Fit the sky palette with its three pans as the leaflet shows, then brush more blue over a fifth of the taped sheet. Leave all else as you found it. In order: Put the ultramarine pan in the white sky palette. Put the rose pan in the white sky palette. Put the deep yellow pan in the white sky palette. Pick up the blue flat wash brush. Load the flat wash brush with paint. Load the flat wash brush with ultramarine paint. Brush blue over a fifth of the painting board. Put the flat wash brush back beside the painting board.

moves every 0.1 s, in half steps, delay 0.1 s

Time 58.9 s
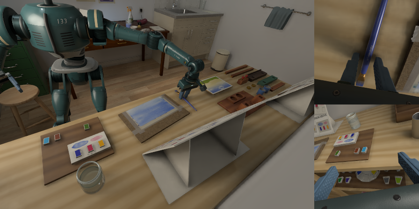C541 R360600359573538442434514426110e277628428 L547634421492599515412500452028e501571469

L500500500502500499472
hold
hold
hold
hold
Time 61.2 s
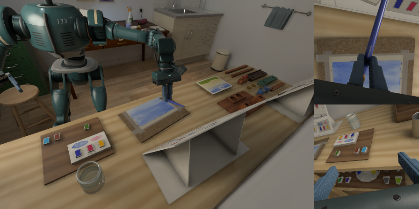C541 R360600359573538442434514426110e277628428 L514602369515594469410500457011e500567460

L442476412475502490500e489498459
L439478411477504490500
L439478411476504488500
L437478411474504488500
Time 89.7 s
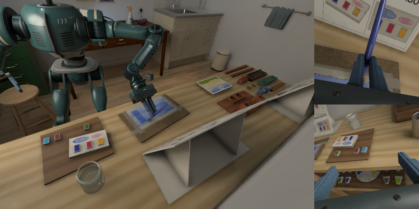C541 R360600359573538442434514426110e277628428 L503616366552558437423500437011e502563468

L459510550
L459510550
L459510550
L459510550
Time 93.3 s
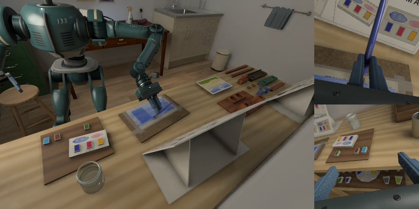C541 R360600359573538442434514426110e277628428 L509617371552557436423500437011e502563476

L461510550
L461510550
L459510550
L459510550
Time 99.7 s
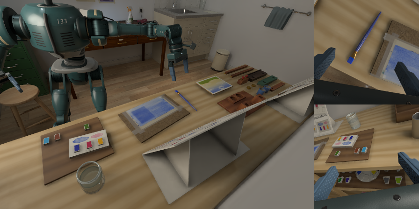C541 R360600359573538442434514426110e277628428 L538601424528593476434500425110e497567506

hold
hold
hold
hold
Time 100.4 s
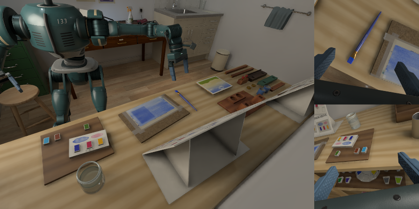C541 R360600359573538442434514426110e277628428 L538601424528593476434500425110e497567506

done
